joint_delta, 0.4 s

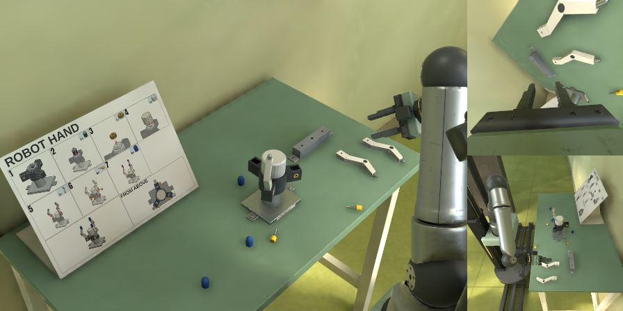R joints 42 30 -27 109 74 75 1, 416 -358 122, 74 34 -58, -66 49 -57, 40. Torso joints 417. Base. Camera -166 775 1073, 53 -54 -65, -72 -70 0

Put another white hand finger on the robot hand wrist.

R540610489398527544846500
